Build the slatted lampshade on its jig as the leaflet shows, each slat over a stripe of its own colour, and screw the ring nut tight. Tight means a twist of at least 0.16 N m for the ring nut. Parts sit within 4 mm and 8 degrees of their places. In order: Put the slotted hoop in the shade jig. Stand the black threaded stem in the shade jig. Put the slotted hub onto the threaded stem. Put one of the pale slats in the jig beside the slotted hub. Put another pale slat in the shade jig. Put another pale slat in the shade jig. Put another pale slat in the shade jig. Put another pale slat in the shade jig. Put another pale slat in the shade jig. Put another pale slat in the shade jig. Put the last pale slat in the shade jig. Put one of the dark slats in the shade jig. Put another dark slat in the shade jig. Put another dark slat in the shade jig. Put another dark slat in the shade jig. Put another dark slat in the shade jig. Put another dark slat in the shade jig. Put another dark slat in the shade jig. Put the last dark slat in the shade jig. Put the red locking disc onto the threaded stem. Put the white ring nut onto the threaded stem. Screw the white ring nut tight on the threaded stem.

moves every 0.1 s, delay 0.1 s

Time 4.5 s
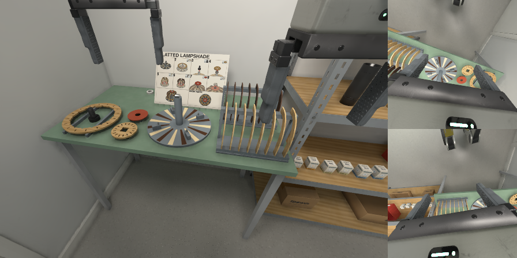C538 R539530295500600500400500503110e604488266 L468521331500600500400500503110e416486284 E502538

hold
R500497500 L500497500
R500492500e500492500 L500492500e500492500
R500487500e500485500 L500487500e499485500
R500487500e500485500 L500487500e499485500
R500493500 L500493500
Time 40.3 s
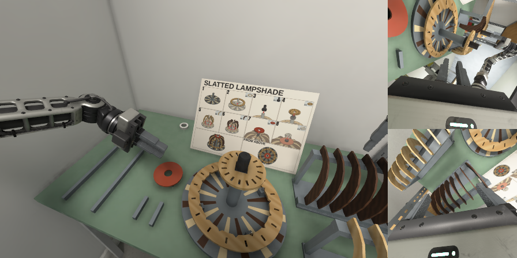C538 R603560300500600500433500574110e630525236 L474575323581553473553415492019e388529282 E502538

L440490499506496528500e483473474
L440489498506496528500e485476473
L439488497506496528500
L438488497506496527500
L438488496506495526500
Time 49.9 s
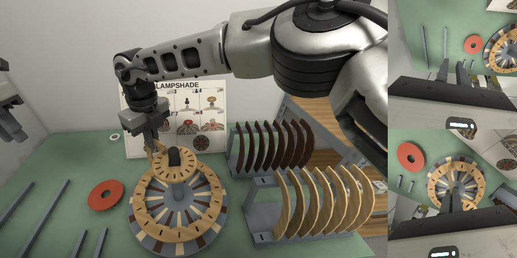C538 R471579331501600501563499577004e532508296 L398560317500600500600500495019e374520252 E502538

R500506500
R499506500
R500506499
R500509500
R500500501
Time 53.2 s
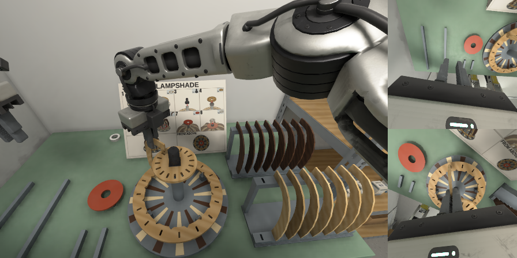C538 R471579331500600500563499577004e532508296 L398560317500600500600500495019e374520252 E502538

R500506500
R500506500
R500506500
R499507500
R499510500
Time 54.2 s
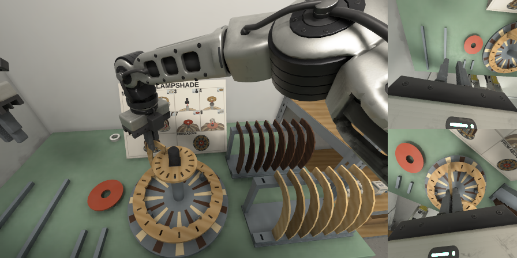C538 R471580331501600501563499577004e532508296 L398560317500600500600500495019e374520252 E502538

hold
R499502500
R499504500499499500500
R499506500
R498509500
R500501501500500500500
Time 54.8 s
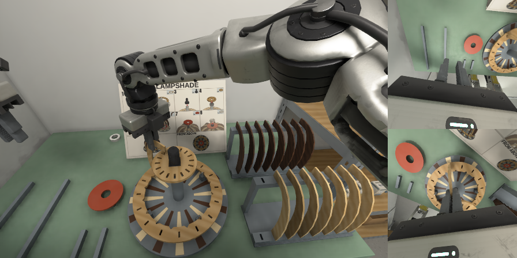C538 R471580332501600501563499578004e531509296 L398560318500600500600500495019e373520252 E502538

R499500500
hold
hold
hold
hold
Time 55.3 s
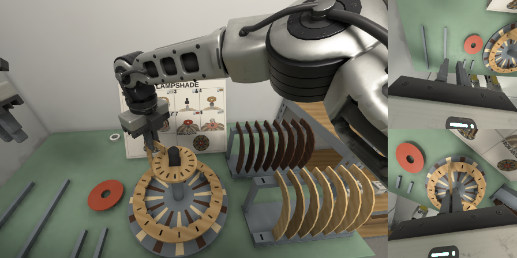C538 R471580331501600501563499578004e531509296 L398560317500600500600500495019e374520251 E502538

hold
R500497500
R500495500
R500495500
R500497500
hold
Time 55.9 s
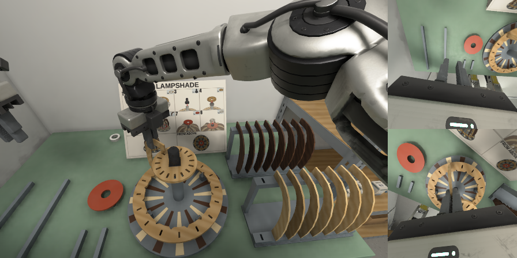C538 R471578331501600501563499578004e531508296 L398560317500600500600500495019e374520252 E502538

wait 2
R500501500
R500503499499500501500
R501505499
R501506500
R500506500
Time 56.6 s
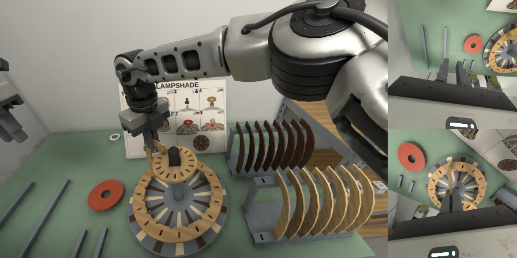C538 R471580331500600500563500578004e532509296 L398560317500600500600500495019e374520252 E502538

R500506500
R500509500
R500500501
R499500501
hold
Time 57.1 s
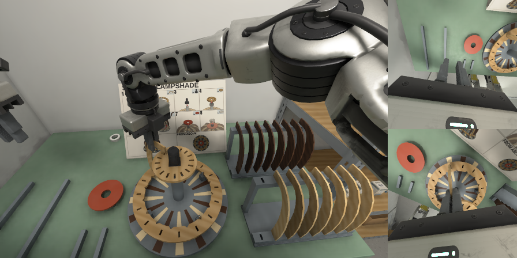C538 R471580331500600500563500578004e532509296 L398560317500600500600500495019e374520252 E502538

hold
hold
hold
R500500500
R501501500499500500500
R501502500
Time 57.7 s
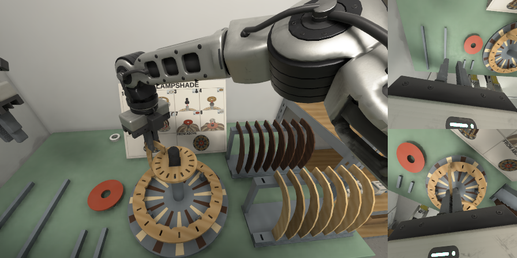C538 R471580331500600499563500578004e532509296 L398560317500600500600500495019e374520252 E502538

R500504500
R500505500
R500506499
R500506500
R500504500
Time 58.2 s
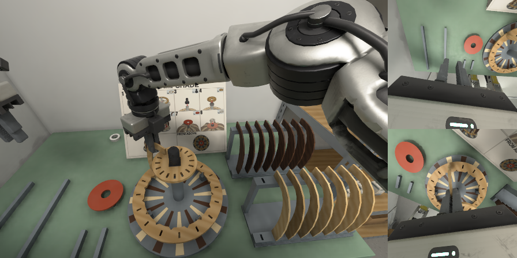C538 R471583331500600499563501578004e532511297 L398560317500600500600500495019e374520252 E502538

hold
hold
R500501500500500499517
hold
hold
hold
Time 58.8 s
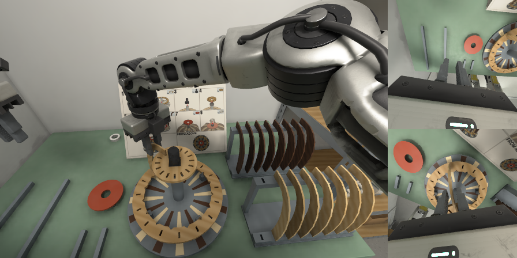C538 R471583331501600499563500578021e531511297 L398560317500600500600500495019e374520252 E502538

R500498500
R500493500
R500483500
R500470500
R506462498500501500500
R516463494500504500500
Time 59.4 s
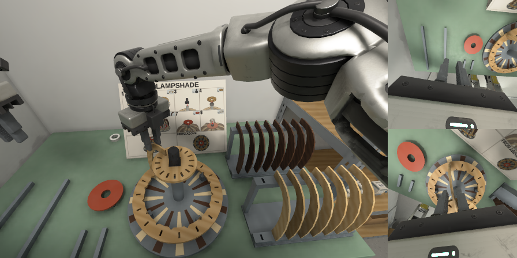C538 R471574331501600499563500578021e533505295 L398560317500600500600500495019e374520251 E502538

R530473488500508500500
R544486482500513500500
R554495477499515500500e556470491
R559499476499516500500
R560500476500517500500
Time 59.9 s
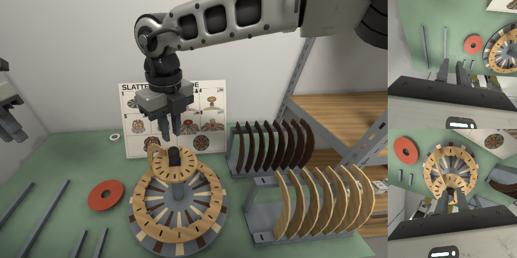C538 R492564323500600499577500564021e558490291 L398560317500600500600500495019e374520251 E502538

R559501476500517500500
R559500476499517500500
R559500476499517499500e551489470
R560501476500516499500e549492466
R560503476500516499500e555506468
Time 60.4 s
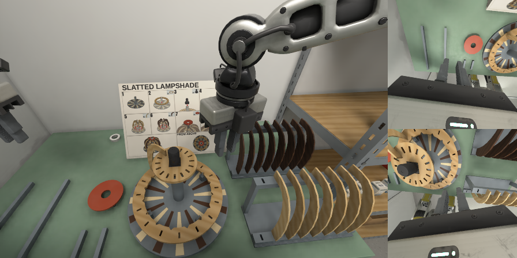C538 R523564310500600500593500537021e586483277 L398560317500600500600500495019e374520251 E502538

R558510477499516500500e559523473
R555521479499515500500e559540477
R545531483499512499500e549548485
R528539490500508499500e531545496
R514541495e515535504
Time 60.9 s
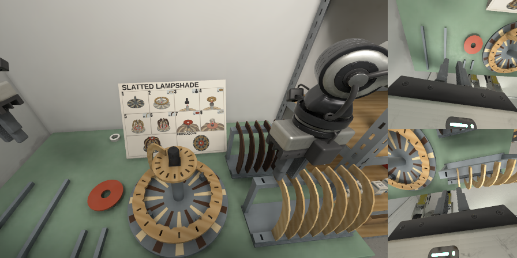C538 R550574300499600500599501512021e613502267 L398560318500600500600500495019e373520252 E502538

R505536498500501499500e504522508
R501526499e500513508
R500515500e500510506
R500507500e501507503
hold
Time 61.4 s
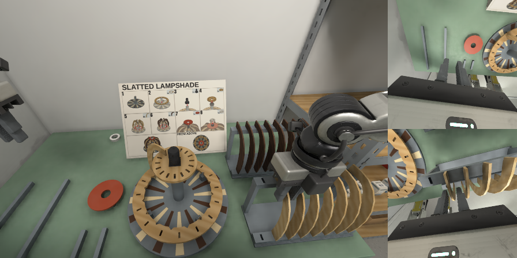C538 R552588299500600500599500511021e615510270 L398560318500600500600500495019e374520252 E502538

hold
hold
R500500500500500500479
hold
hold
hold
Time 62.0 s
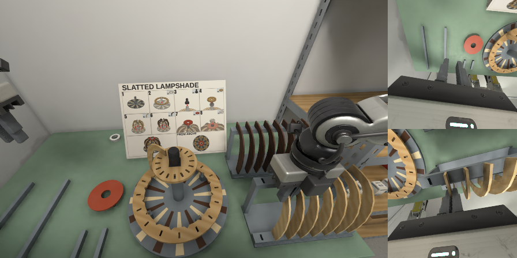C538 R552589299500600500599500511004e615511270 L398561317500600500600500495019e374521251 E502538

R500498500
R500494500
R499484500
R497471500500501500500
R487462500500503500500
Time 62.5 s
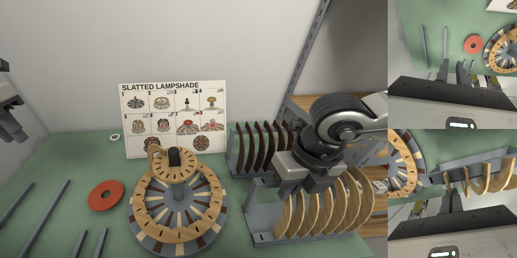C538 R552584299500600500599500511004e615508269 L398561317500600500600500495019e374521251 E502538

R471462499499508500500
R455471498499513500500e465470523
R445484497500518500500e454470529
R440494497500522500500e447475531
R439499497500525501500e443480529
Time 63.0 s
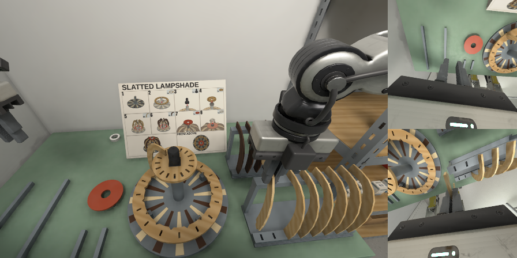C538 R532569298501600500599499488004e595494280 L398560317500600500600500495019e374520252 E502538

R439500499500527501500e441484524
R440500500500529501500e440487518
R441501503500530501500e441490512
R443500507500532501500
R444500511500533501500
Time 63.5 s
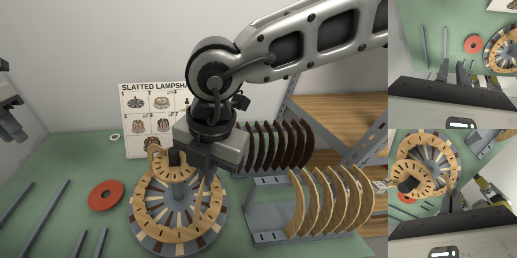C538 R500569298500600499580499440004e563487289 L398560317500600500600500495019e374520252 E502538

R446500516501534501500
R450501522501535500500
R454502528500535500500
R461505531500531501500
R472511529501524501500
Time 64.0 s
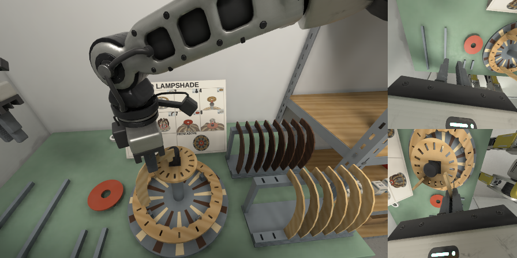C538 R473569308500600499530499405004e536492289 L398560317500600500600500495019e374520252 E502538

R483517522501516500500
R493520513501508500500
R498517506
R501511502
R501506501
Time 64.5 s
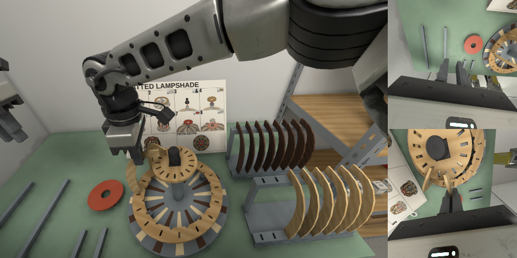C538 R466577315500600500510500401004e530498291 L398560317500600500600500495019e374520252 E502538

hold
hold
hold
R500501500
R501503501
R501505501499500501500
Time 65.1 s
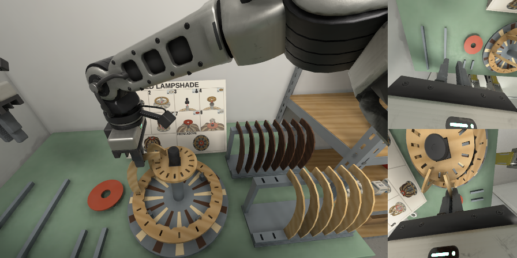C538 R466579316500600500510500401004e530499291 L398560317500600500600500495019e374520252 E502538

R501506501
R501506500
R500505500
R500506500
R500506500
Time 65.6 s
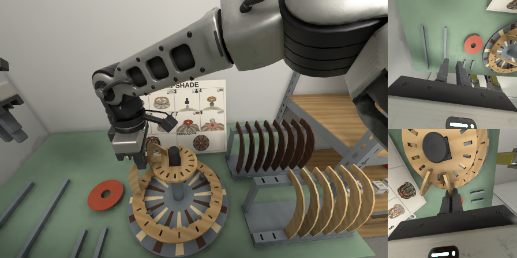C538 R467582316499600499510499401004e530501292 L398560317500600500600500495019e374520252 E502538

R500505500
hold
hold
hold
R500501500500500500516
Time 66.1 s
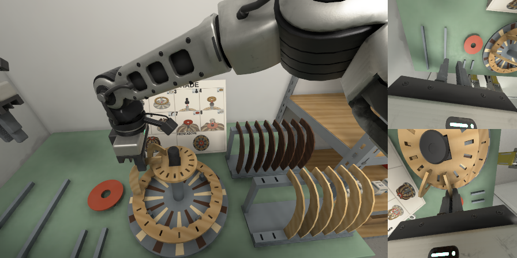C538 R467583316499600499510499401004e530501292 L398560317500600500600500495019e374520252 E502538

hold
hold
hold
R500498500
R500494500
R500484500
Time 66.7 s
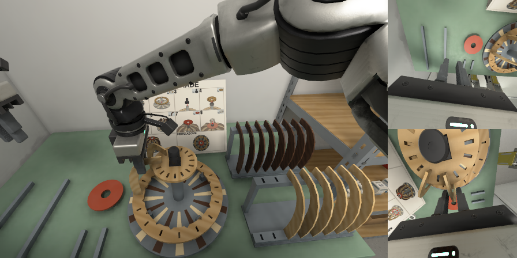C538 R467583316499600499510499401020e530501292 L398560317500600500600500495019e374520252 E502538

R501470500
R506462499500498500500
R515464497500493500500
R528473494500486500500
R543485492500478500500
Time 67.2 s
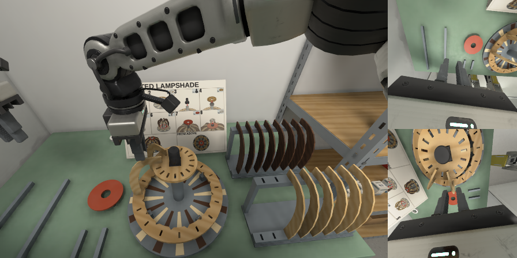C538 R471567315499600500517500402020e539491290 L398560317500600500600500495019e374520252 E502538

R554494490500474500500
R558499489500472499500
R558500489500471499500
R559501490500471499500
R559501490500471499500
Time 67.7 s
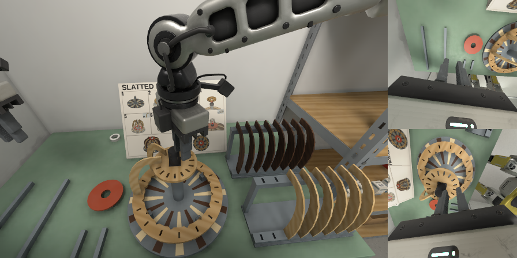C538 R500564310499600500562501421020e569488288 L398560317500600500600500495019e374520252 E502538

R560501490500471499500
R559500490499471499500
R560500490499472499500
R560502490500472500500
R560504489500472500500e552521466
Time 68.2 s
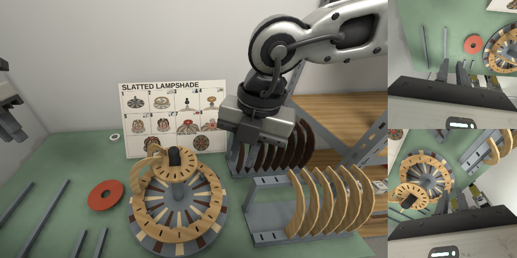C538 R531564304499600500593501463020e601495277 L398560317500600500600500495019e374520251 E502538

R558510490500473499500e547524464
R555520491500475499500e540530466
R545532492499479499500e531532473
R529540495500487499500e518526485
R514540497500493499500
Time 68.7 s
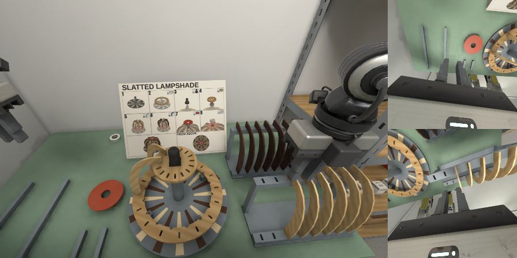C538 R558575300499600500600501507020e620510262 L398560317500600500600500495019e373521252 E502538

R505534499
R502525500e500512506
R500515500e501511504
R500506500e501508502
R500502500
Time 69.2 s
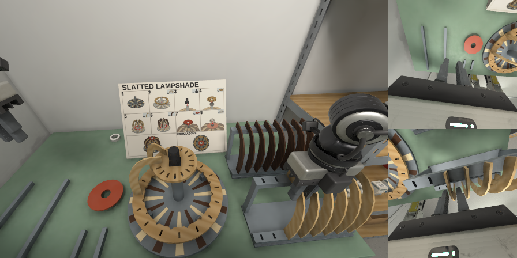C538 R561588299500600500599500511020e621516263 L398560317500600500600500495019e374520252 E502538

hold
hold
hold
R500500500500500500480
hold
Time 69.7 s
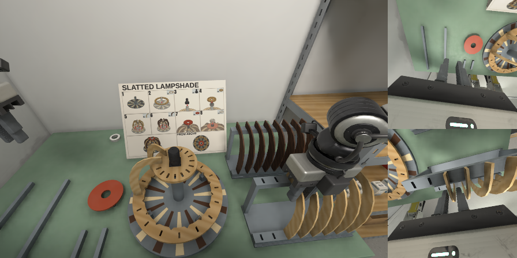C538 R561589299500600500599500511008e621516263 L398561317500600500600500495019e374521252 E502538

hold
hold
R500498500
R500493500
R499484500
R497472500500501500500
